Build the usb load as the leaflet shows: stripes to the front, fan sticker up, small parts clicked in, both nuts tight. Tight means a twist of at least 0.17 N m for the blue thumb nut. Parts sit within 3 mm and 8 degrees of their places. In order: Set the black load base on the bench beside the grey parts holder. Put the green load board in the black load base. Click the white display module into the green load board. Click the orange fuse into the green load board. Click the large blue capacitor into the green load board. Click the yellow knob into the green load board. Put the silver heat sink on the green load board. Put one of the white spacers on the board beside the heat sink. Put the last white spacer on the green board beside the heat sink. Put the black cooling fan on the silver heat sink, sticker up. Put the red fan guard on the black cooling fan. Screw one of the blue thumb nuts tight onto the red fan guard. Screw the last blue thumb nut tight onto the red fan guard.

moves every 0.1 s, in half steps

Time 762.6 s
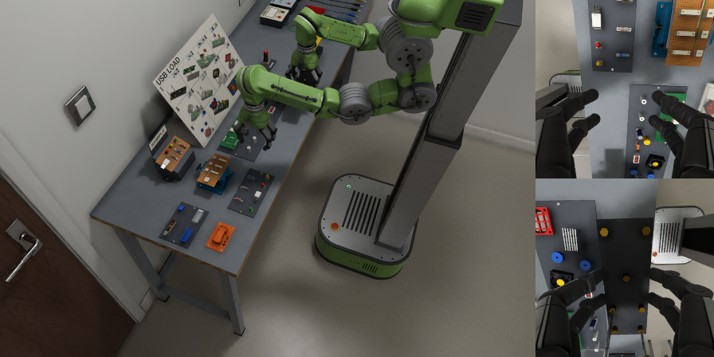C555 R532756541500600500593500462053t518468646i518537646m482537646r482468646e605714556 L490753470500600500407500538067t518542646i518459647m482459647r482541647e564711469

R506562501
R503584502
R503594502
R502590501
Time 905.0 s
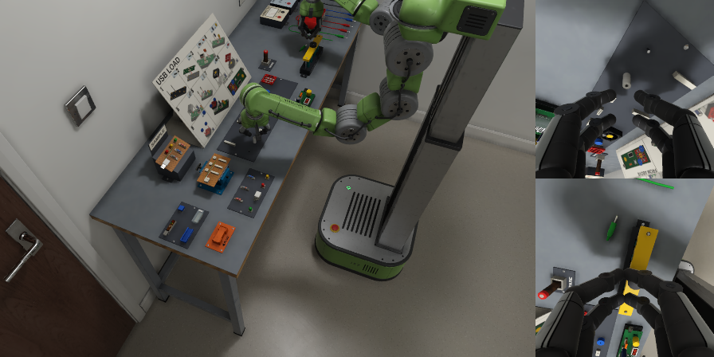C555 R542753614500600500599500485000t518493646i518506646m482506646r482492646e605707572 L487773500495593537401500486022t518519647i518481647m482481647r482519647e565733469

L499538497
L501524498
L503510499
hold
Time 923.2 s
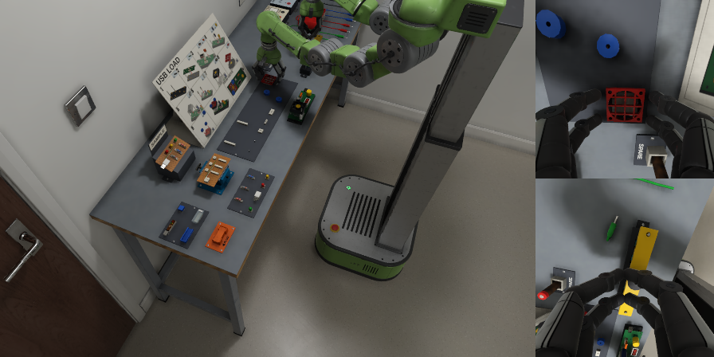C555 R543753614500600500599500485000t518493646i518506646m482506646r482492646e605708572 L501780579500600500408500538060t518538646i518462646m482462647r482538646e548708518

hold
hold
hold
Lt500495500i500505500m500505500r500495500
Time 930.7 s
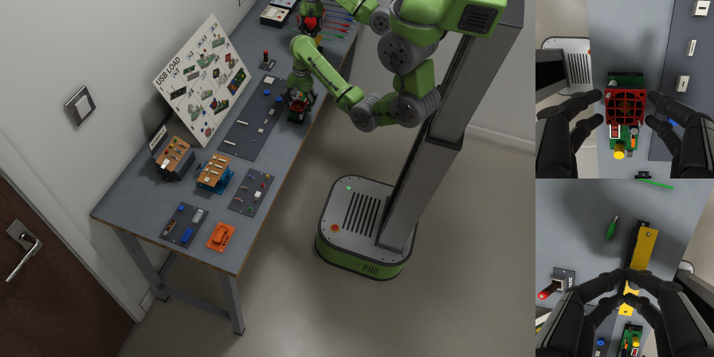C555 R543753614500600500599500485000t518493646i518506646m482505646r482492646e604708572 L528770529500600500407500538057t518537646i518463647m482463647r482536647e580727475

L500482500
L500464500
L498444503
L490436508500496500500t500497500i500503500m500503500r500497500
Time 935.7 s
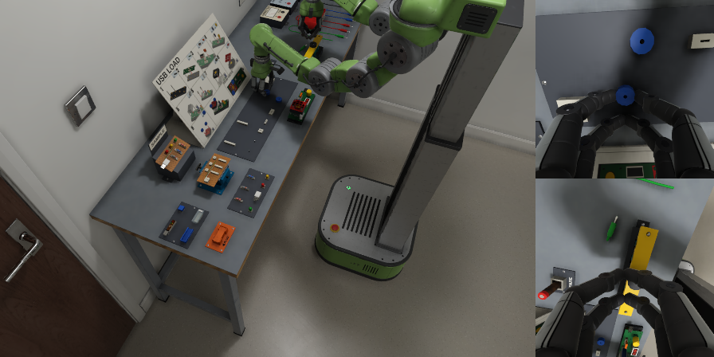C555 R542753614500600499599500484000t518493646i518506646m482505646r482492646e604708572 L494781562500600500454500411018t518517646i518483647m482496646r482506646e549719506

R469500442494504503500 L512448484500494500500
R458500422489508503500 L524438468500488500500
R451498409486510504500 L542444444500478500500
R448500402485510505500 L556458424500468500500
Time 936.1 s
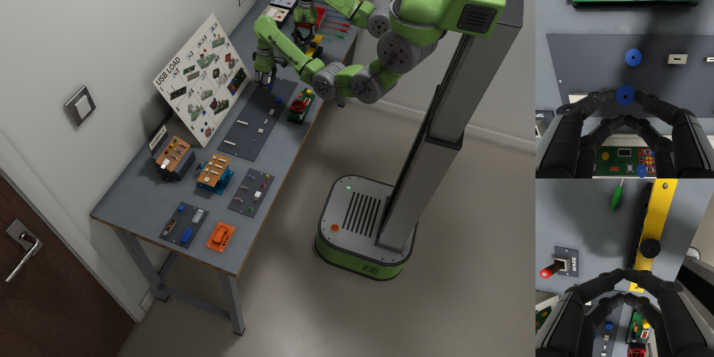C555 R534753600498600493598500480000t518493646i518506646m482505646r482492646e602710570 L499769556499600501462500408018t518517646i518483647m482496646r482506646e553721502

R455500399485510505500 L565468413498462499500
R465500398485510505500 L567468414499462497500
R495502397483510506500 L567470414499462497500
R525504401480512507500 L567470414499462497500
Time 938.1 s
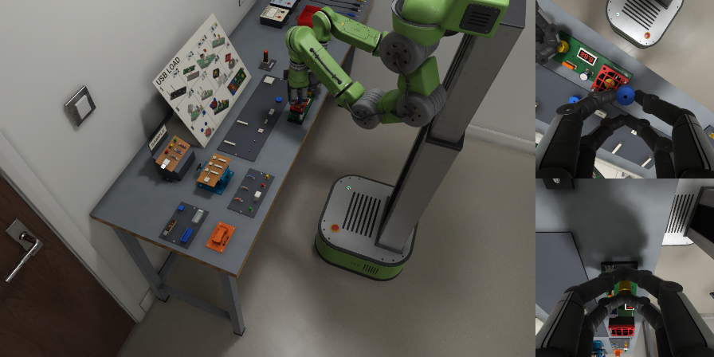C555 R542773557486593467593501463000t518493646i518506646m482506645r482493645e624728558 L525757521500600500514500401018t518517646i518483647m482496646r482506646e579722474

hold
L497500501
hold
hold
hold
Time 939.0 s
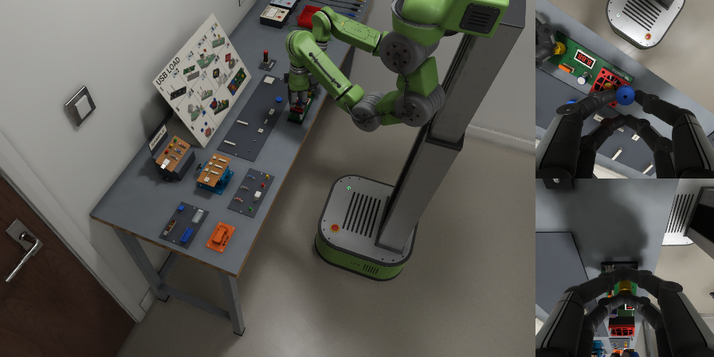C555 R542773557486593467593501463000t518493646i518506646m482506645r482492645e624728558 L526761522501600501514501401018t518517646i518483647m482496646r482506646e579725474

L503530499e510506492
L500522500
L497514501
L500512500
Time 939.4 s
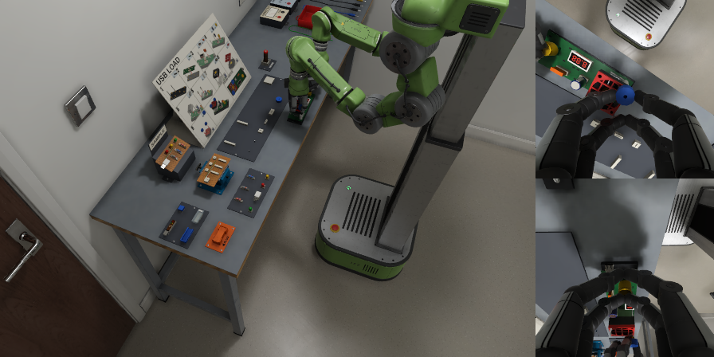C555 R542773557486593467593501463000t518493646i518506646m482506645r482492645e624728558 L526766521501600501514501401018t518517646i518483647m482496646r482506646e581726473

hold
hold
hold
L498504503500524500500t500494498i500509497m500508496r500492496
L499504509500554500500t500499500i500501500m500501500r500499500
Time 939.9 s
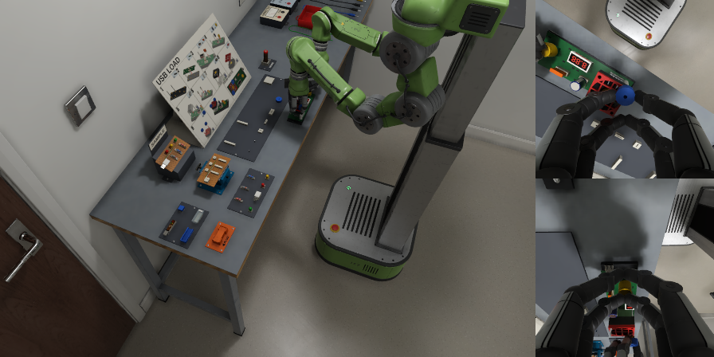C555 R542773557486593467593501463000t518493646i518506646m482505645r482492645e624728558 L526766522501600501509501400018t519517646i518483647m482495646r482506646e581726473

L501502514500586500500t500501500i500499500m500499500r500501500
L502502517500606500500
L506502517500616500500
L509502517500618500500
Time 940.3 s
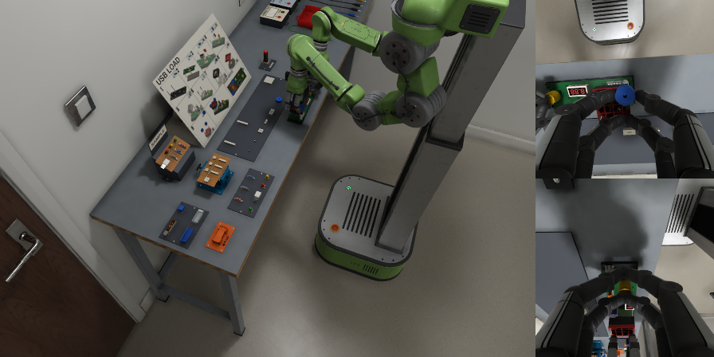C555 R542773557486593467593501463000t518493646i518506646m482506645r482493645e624728558 L527766525501600500444501417023t519519647i518481647m482493647r482508646e580723474

L514500513500618500500
L515500511500618500500
Re503504499 L517500507500618500500i500502500e511474493
L519500504500618500500
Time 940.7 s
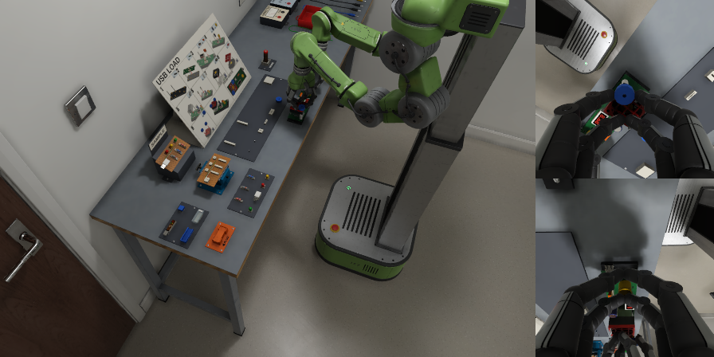C555 R542773557486593467593501463000t518493646i518506646m482505645r482492645e624728558 L530766527501600499401501485022t519519647i518481647m482493647r482508646e581719474

L518500497500618500500i500503499
L517500494500618500500t500498500i500504499
L515500490500618500500
L512500488502618501500i500504499
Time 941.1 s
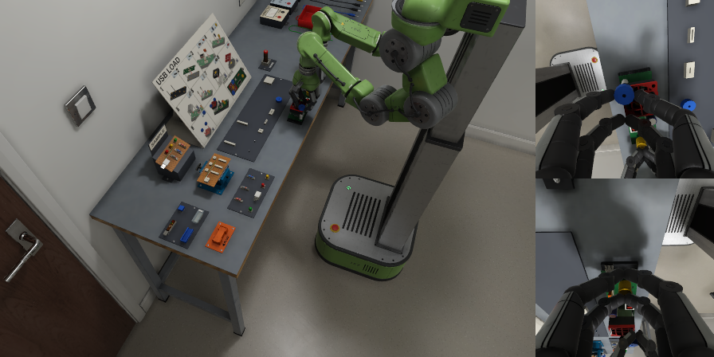C555 R542773557486593467593501463000t518493646i518506646m482505645r482492645e624728558 L534766526500600498423501563021t519518647i518481647m482493647r482508646e584715471

L509500484500618500500e516500481
L506500482500618500500t500498500i500505498e514504485
L501500482500618500500e513506486
L497500482500618500500t500498499i500506498e512502488
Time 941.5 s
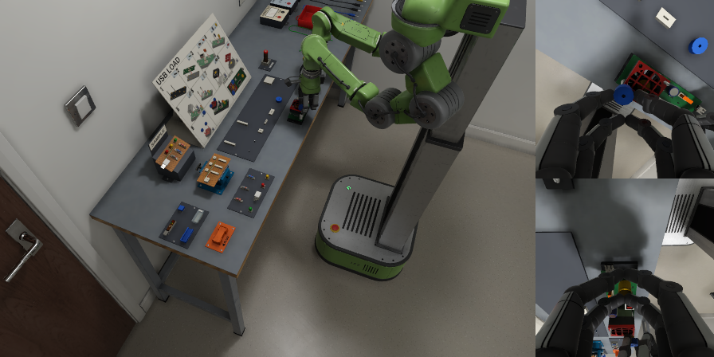C555 R542773557486593467593501463000t518493646i518506646m482505645r482492645e624728558 L536766523499600499494501600021t519517647i518480647m482493647r482508646e587715467

L492502482500618500500e509504489
L491500483500614500500e507502492
Re503496499 L489500487500594500500i500507497e505504496
L490500494500568500500t500500499i500505498m500499500r500502500e501500498
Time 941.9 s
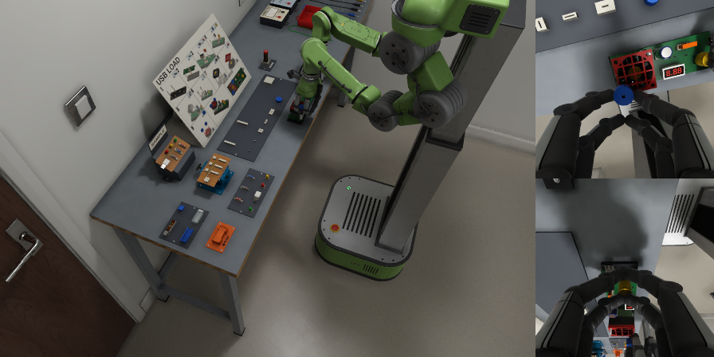C555 R542773557486593467593501463000t518493646i518506646m482505645r482492645e624728558 L535766519499600500565501576021t519517646i518480647m482493647r482508646e589715465

L492500498500540500500t500507499i500499498m500489500r500511500
Lt500508499i500497498m500484500r500514500
L501500505500482500500t500507500i500497498
L504498509500450500500t500501501i500497499
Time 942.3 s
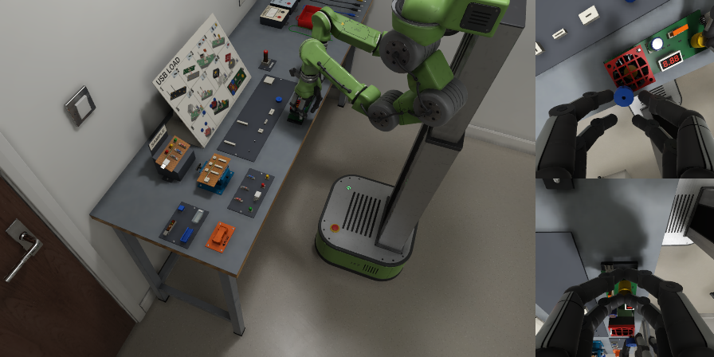C555 R542773557486593467593501463000t518493646i518506646m482505645r482492645e624728558 L534766519499600501577501563030t519524646i518479645m482483647r482518646e589715465

L506500513500418500500t500498501i500497501r500503500
L505500515500396500500
L503500518501384498500i500500502
L501500519501382498500
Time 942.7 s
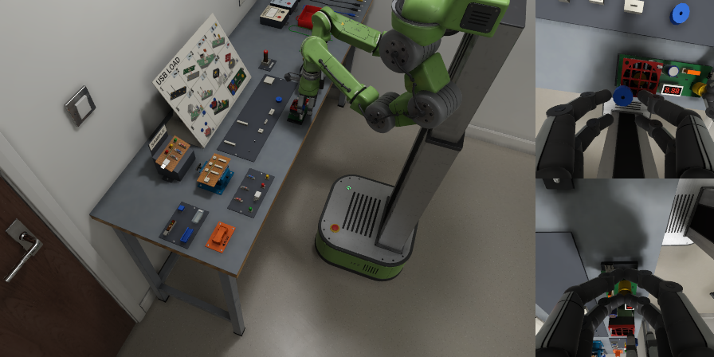C555 R542773557486593467593501463000t518493646i518506646m482505645r482492645e624728558 L536766521498600500528501596032t519523647i518475646m482477647r482523646e588719467

L496500519501382498500
L493500519500382500500i500501500
L488500516500382500500
L486500515500382500500
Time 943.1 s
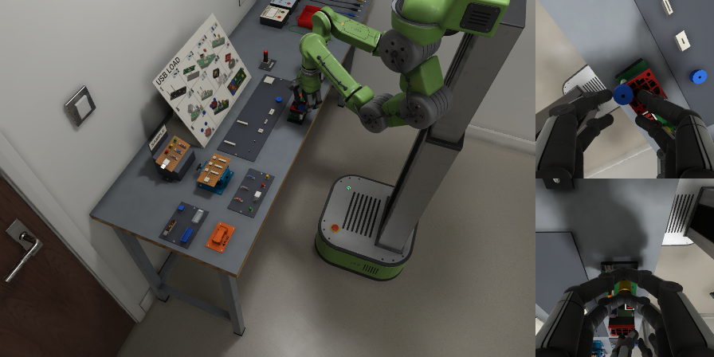C555 R542773557486593467593501463000t518493646i518506646m482505645r482492645e624728558 L535766526499600499439500579031t519523647i518476647m482477647r482523646e584723470

L482500510501382498500
L482500508501382498500
L480500502500382500500e485510514
L479500500500382500500e489502510
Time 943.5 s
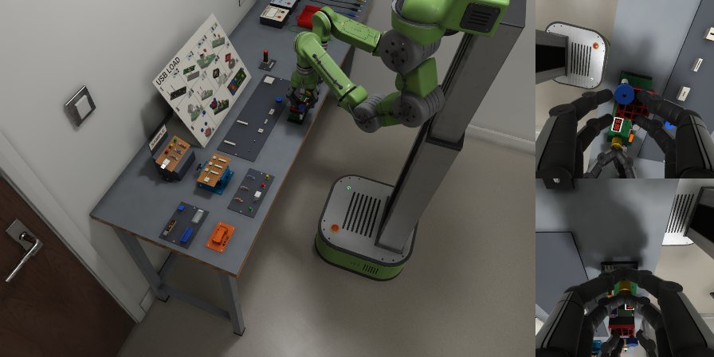C555 R542773557486593467593501463000t518493646i518506646m482505645r482492645e624728558 L531766527500600500400500508031t519523647i518477647m482477647r482523646e581726474

L481500496500382500500e491502507
L483500493500382500500e494502503
L485500489500382500500e497500501
L485498486500382500500e499498497
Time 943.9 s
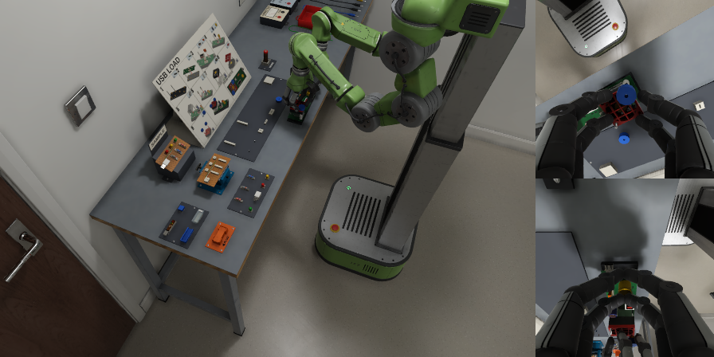C555 R542773557486593467593501463000t518493646i518506646m482505645r482492645e624728558 L528766526500600500427500432031t519523647i518477647m482477647r482523646e580726475

L490500482500382500500e503500495
L494500483500386500500e504502493
L497500485500408500500e506502494
L499500490500434500500t500497500i500503500m500503500r500498500e506502494
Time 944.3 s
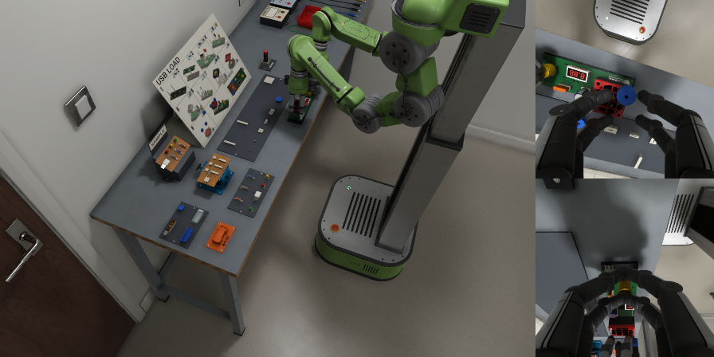C555 R542773557486593467593501463000t518493646i518506646m482505645r482492645e624728558 L526766523500600500495500400031t519523647i518477647m482477647r482523646e580726473

L500502493500460500500t500495500i500505500m500505500r500496500e504500498
L499502497500478500500t500495500i500505500m500505500r500496500
Lt500495500i500505500m500505500r500496500
Lt500501500i500505500m500504500r500496500
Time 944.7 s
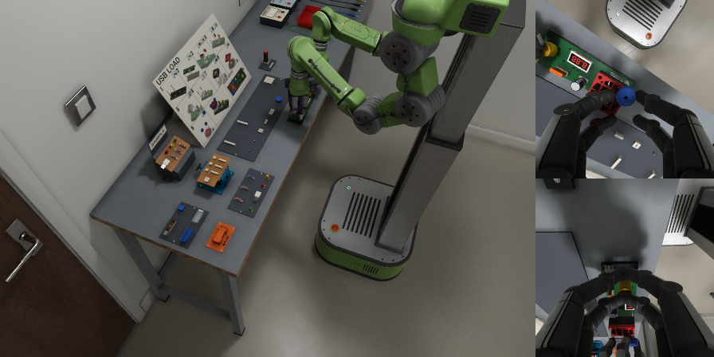C555 R542773557486593467593501463000t518493646i518506646m482505645r482492645e624728558 L526766522500600500515500401021t519519647i518482647m482482647r482519646e581727473

Lt500497499i500503499m500503499r500497499
Lt500492497i500508496m500508496r500492497
L499500502500504500500t500488495i500514494m500513494r500487495
L500500504500526500500t500487495i500515494m500513495r500488495
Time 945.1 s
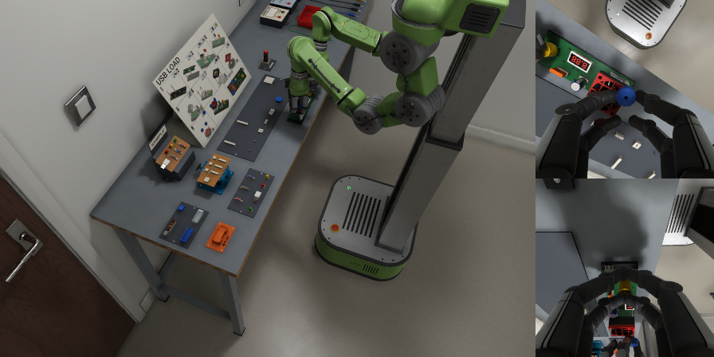C555 R542773557486593467593501463000t518493646i518506646m482505645r482492645e624728558 L526766522500600500514500401019t519518646i518484646m482491643r482511644e581727473

L499498509500552500500r500491497
L501498514500582500500i500515494r500495498
L503500518500604500500
L506500517500616500500
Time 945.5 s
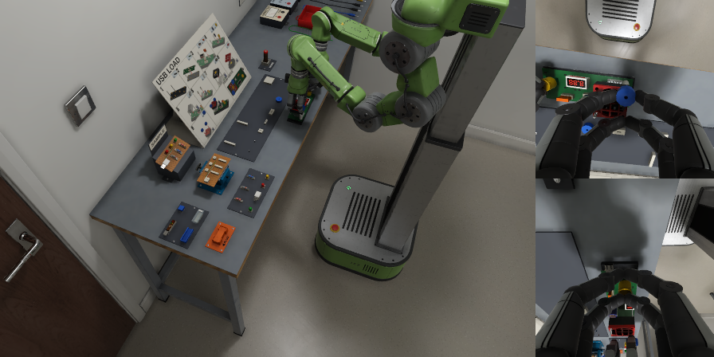C555 R542773557486593467593501463000t518493646i518506646m482505645r482492645e624728558 L527766524500600500462500407018t519518646i518484646m482495642r482507643e581724473

Re503504499 L510498515500618500500e505474499
Rm500497499 L512498512500618500500
L515500511500618500500
L515500506500618500500
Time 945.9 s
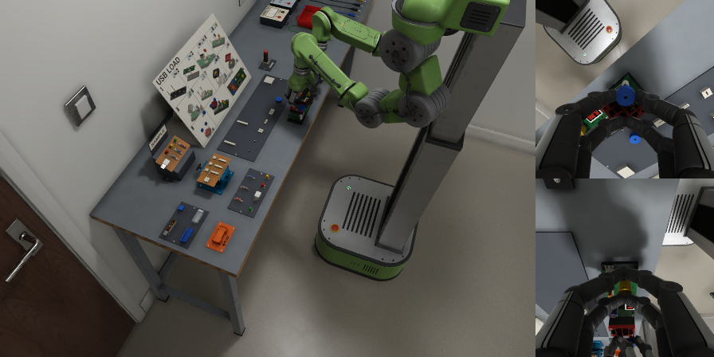C555 R542773557486593467593501463000t518493646i518506646m482506645r482493645e624728558 L529766527500600500406500466018t519518646i518484646m482495642r482507643e582720473

L517498503500618500500
L516500500500618500500
L515500497500618500500
L514500492500618500500
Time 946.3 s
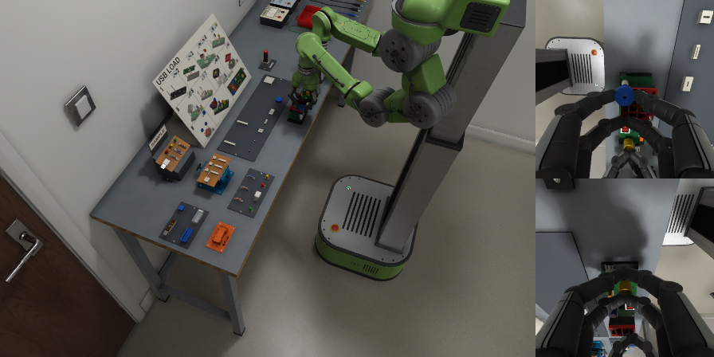C555 R542773557486593467593501463000t518493646i518506646m482506645r482493645e624728558 L533766527500600500407500537018t519517646i518483646m482495642r482507643e584716471

L513500489500618500500
L510500487500618500500e513498486
Re503502499 L506500485500618500500e512504488
L502500485500618500500e509506489
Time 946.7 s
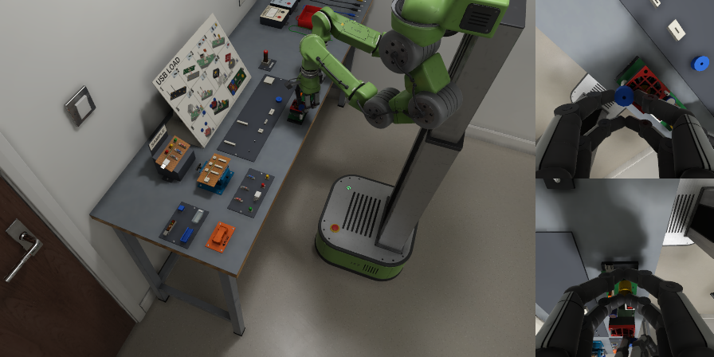C555 R542773557486593467593501463000t518493646i518506646m482506645r482493645e624728558 L535766524500600500474500597018t519516646i518482646m482495642r482507643e587715468

L498498483500618500500e508504491
L496500484500618500500e506502494
L492500486500614500500t500491497i500518493e505500496
L490500489500594500500
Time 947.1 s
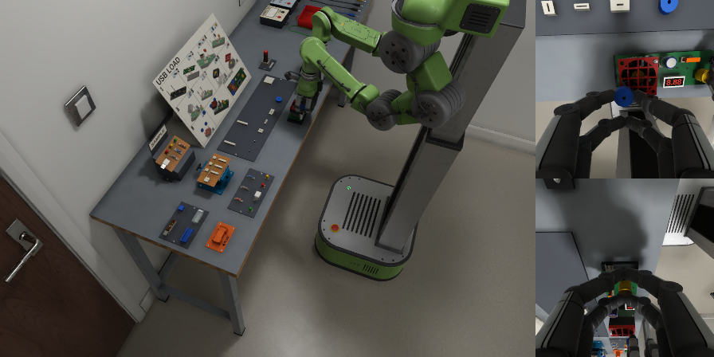C555 R542773557486594467593501463000t518493646i518506646m482506645r482493645e624728558 L535766520500600500544500590018t519516646i518482646m482495642r482507643e588715466

L492500493500568500500t500493498i500514496m500503499r500496499
L495500497500540500500t500497499i500504499m500501500r500499500
L497500501t500500499i500499500m500499500r500501500
Rm500496500 L500500504500482500500t500501500i500498500m500499500r500501500
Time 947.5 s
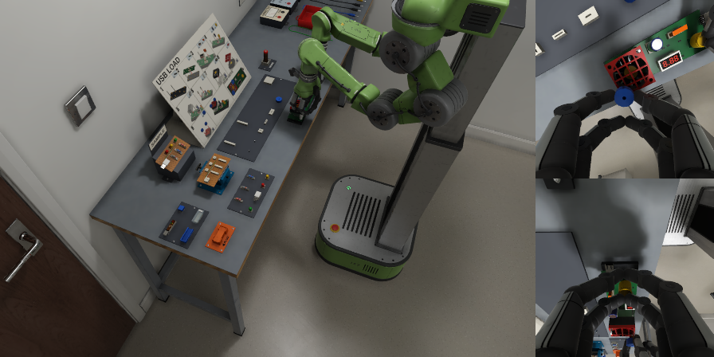C555 R542773557486594467593501463000t518493646i518506646m482506645r482493645e624728558 L534766519500600500578500563020t518517646i518481647m482494643r482508643e589714466

L505500507498450499500t500502500i500498500m500498500r500502500
L507500511498418499500t500502500i500498500m500497500r500503500
L506502513500396500500t500504500i500496500m500493501r500507501
L504500516500384500500i500496499m500489502r500510502
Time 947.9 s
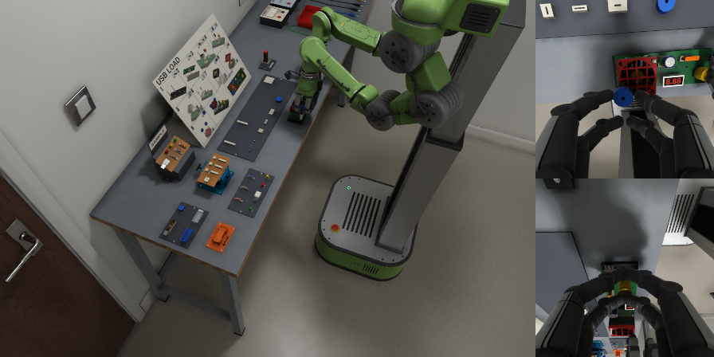C555 R542773557486593467593501463000t518493646i518506646m482505645r482492645e624728558 L535766521500600500537500593026t518520646i518478647m482491643r482511643e588717467

L502500517500382500500t500503500i500497500m500489503r500510503
L498500520500382500500i500501500m500491502
L494502518500382500500m500494502r500504501
L491500516500382500500r500503500
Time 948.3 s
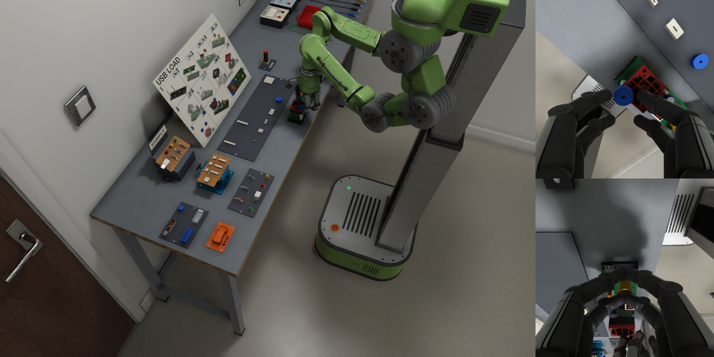C555 R542773557486593467593501463000t518493646i518506646m482505645r482492645e624728558 L535766525500600500457500590030t518523646i518476647m482479646r482521646e585721469

L487500514500380500500r500502500
L484500511500382500500
L482502508500382500500
L482500503500382500500
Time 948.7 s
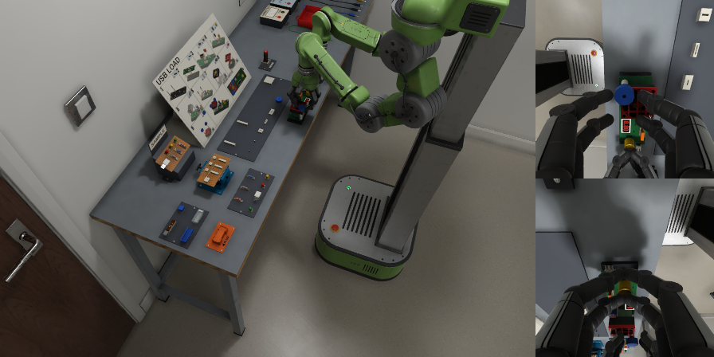C555 R542773557486593467593501463000t518493646i518506646m482505645r482492645e624728558 L532766527500600500404500528029t518523646i518477646m482478647r482523646e582725473

L482500499500382500500e489508510
L483500497500382500500e491502507
L483500493500382500500e494498503
L485500489500382500500e497500501
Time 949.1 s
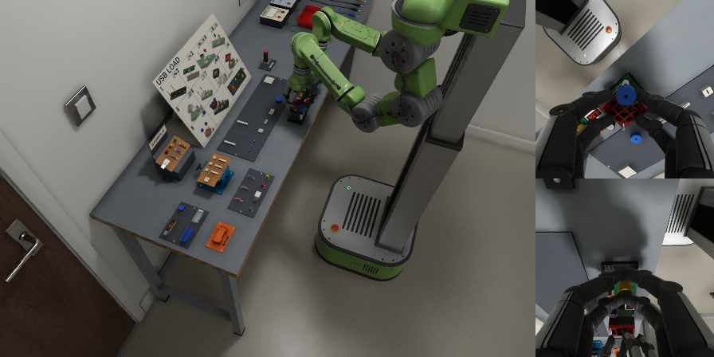C555 R542773557486593467593501463000t518493646i518506646m482505645r482492645e624728558 L529766526500600500415500448029t518523646i518477646m482478647r482523646e580726474

L486500487500382500500e498500499
L490502485500382500500e502500497
L493500484500386500500e503500495
L496500486500408500500e506500494
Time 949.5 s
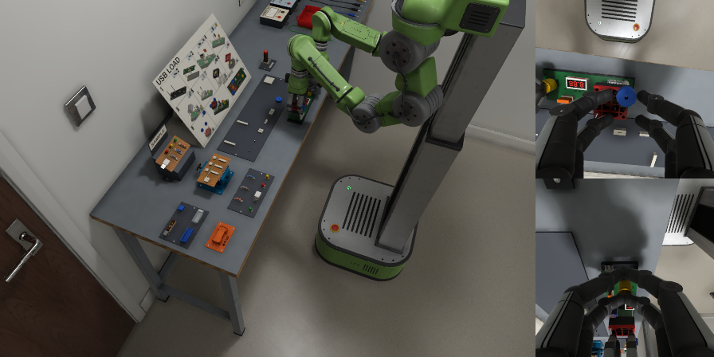C555 R542773557486593467593501463000t518493646i518506646m482505645r482492645e624728558 L527766523500600500480500402029t518523646i518477646m482478647r482523646e580726474

L499500490500434500500t500498500i500502500m500503500r500498500e504502498
L499500495500460500500t500496500i500505500m500505500r500496500e503502499
L499500497500480500500
L500500500500492500500t500501500i500505500m500505500r500496500
